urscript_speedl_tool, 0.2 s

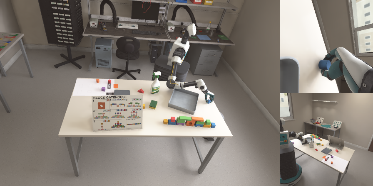R 862 1236 1441, 21 87 -45, 91 0 41, 25, tips 15 25 124, 23 68 125, 7 61 125, -10 41 64, -21 39 57. Base. Camera 1256, 6 63 77, 100 -10 0

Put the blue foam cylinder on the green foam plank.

speedl(in_tool([-0.060, -0.010, -0.078, 0.07, -0.02, 0.06]), a=5)
rq_move(228)
set_thumb([-0.005, -0.020, 0.005])
set_index([0.000, 0.000, 0.000])
set_middle([0.000, 0.000, 0.000])
set_ring([0.000, 0.000, -0.008])
set_little([0.000, 0.000, 0.000])
set_base([0.000, 0.000, 0.00])
